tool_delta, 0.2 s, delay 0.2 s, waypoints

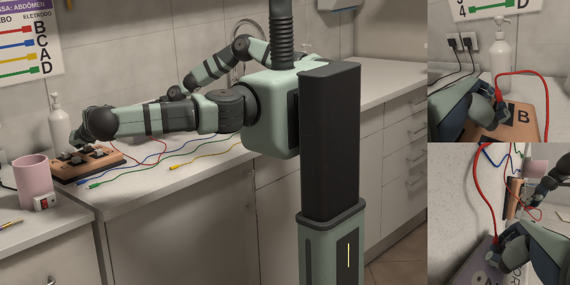R -314 576 1821, -50 70 51, -69 3 -72, 2, tips 19 28 90, 16 47 91, 5 38 52, -9 36 47. L -466 547 1662, 9 69 72, 98 6 -18, 0, tips 17 -30 89, 16 -47 90, 5 -38 53, -8 -37 47. Base. Camera 614, -3 33 94, 100 8 0

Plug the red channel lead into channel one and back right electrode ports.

R496498505499500503498t498520487i504482487m500500500r500499501 L494500506501499497500t499482490i504518488m500500500r500500500 B500500500
